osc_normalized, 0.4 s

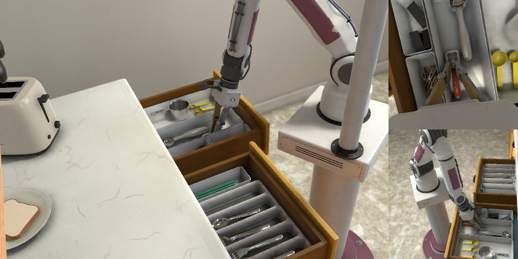R 389 206 32, 13 32 -94, 87 -48 -4, 14. Camera -291 1075 927, 52 -58 -62, -79 -61 -9

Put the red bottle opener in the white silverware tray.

[-0.005, 0.003, 0.266, 0.000, 0.000, 0.000, 1.00]
